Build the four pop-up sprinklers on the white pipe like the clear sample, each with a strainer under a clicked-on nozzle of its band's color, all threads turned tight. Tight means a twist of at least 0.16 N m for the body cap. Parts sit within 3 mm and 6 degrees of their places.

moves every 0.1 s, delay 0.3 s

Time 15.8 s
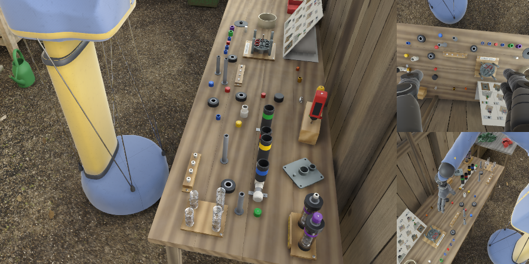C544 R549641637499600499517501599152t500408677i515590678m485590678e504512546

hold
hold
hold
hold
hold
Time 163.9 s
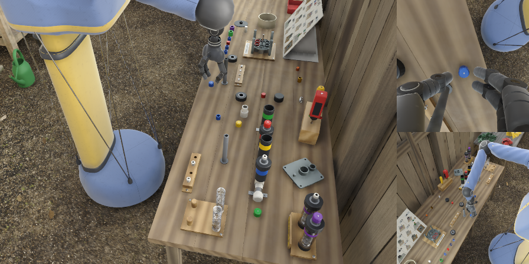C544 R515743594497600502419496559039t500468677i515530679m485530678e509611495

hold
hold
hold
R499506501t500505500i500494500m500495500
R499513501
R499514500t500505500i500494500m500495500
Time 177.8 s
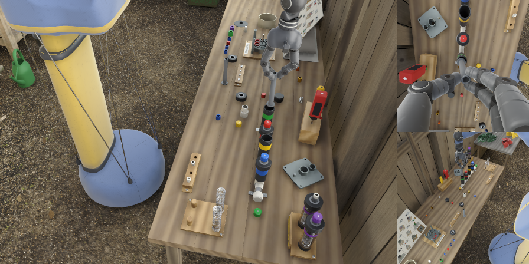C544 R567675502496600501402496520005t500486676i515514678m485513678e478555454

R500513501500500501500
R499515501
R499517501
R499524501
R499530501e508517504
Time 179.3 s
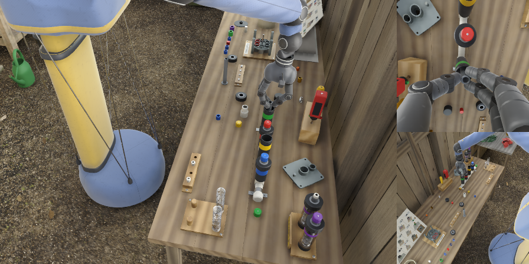C544 R568708501492600502402492520005t500486676i515514678m485513678e486574457

hold
hold
R499498501t500505498i500496498m500496498
Rt500499500i500499500m500499500
R499497501t500498500i500501500m500502500
R499495501t500497500i500503500m500503500
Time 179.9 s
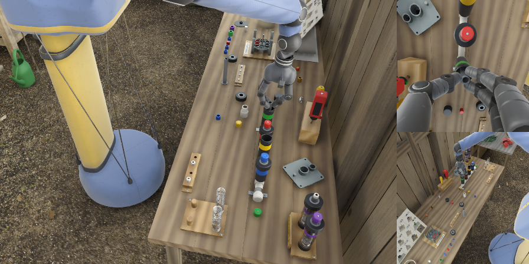C544 R568708502493600502402492519005t500486676i515514678m485513678e486574457

R498487500t500497500i500504500m500504500
R495478496t500492500i500509500m500508500
R488473482t500485500i500516500m500516500e485484487
R480476467i500513500m500513500
R474486457i500508500
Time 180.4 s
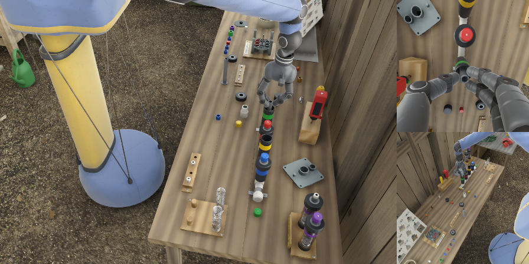C544 R567703501493600502402492519015t500481677i515519678m485518678e484571455

R473496454500500500500
R473504453499500499500
R473507454e469503475
R472509455
R474509456
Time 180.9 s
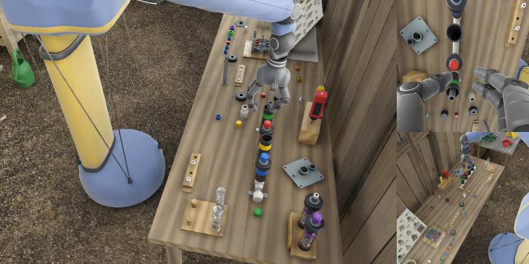C544 R555698479494600502402494519041t500468677i515531678m485531678e467568441

R472512455499500499500
R473512454
R473513455
R473514456500500499500e467519481
R473514456e467521482
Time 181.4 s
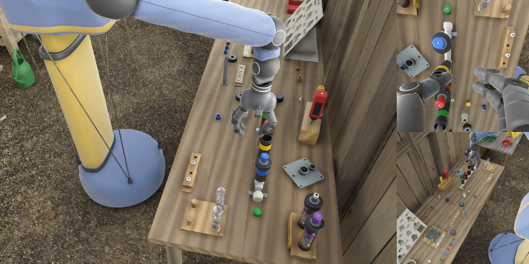C544 R540705454495600501402495519041t500468677i515531678m485531678e449571428

R473514455499500499500e471515486
R474514456e475510489
R474513457499500499500e474514489
R477510462e477518491
R481508469
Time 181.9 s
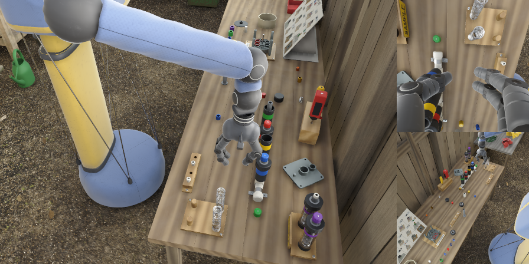C544 R526713429496600501402496519041t500468677i515531678m485531678e432578420

R487504478
R491499486
R495498494
hold
hold
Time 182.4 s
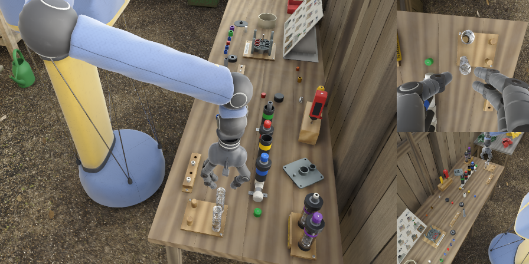C544 R517717413497600501402497519041t500468677i515531678m485531678e421583416

R499505501t500504500i500496500m500496500
R499512500t500505500i500495500
R499515501t500505500m500496500
R500512501t500505500i500495500m500496500
R499509501t500505500i500495500m500496500
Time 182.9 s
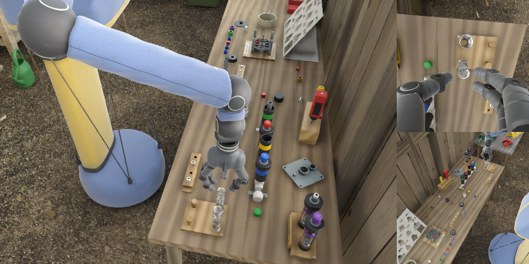C544 R517720413497600501402497519035t500471676i515528678m485528678e422584416

R499507501t500505500i500495500m500496500
Rt500505500i500495500m500496500
Rt500505500i500495500m500496500
R499498502t500499500i500499500m500496500
Rt500502499i500498499m500499499
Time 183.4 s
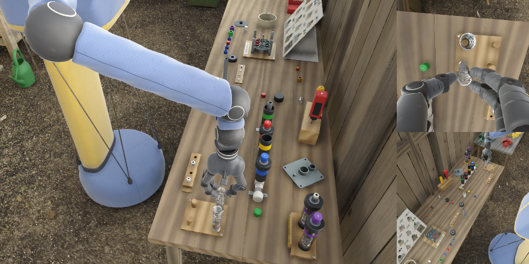C544 R517726412497600501402497519022t500478677i515522678m485523678e424586417

R499497501t500507497i500495498m500496498
R499492501t500512496i500493498m500494498
R499484501t500509497i500495498m500495499
R499472501i500494498
R500460502m500494498e495487499
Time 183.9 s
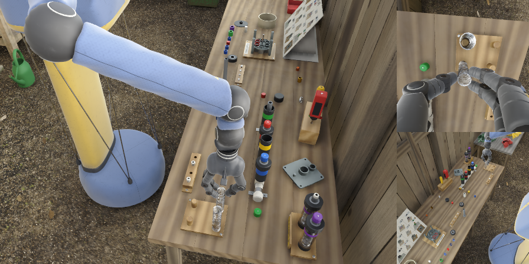C544 R517725413497600501402497519019t500480676i515520678m485521677e423586417

R501451506i500493498m500493498e495484499
R504447512t500509497i500492498e500482501
R509449521t500510496i500491497m500492497
R515454529
R520461537m500491497
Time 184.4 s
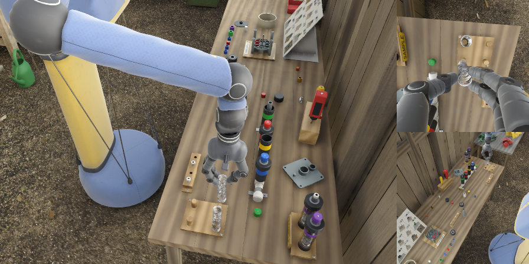C544 R518704415498600501402498519018t500480676i515520678m485521678e418579415

R522467542
R523473545
R524477546e532481514
R525481548e535476517
R525483548e536482518
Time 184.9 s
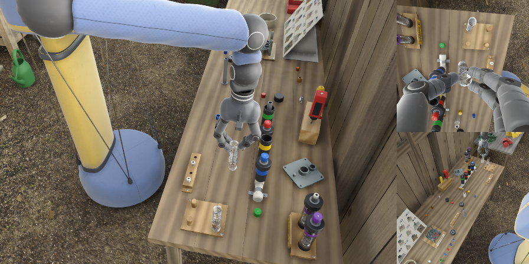C544 R529685433497600500402497519018t500480676i515520678m485521677e427572419

R525487550e536490518
R526489549e536494519
R526491549e536496520
R525493550e536494522
R525494550e537484527
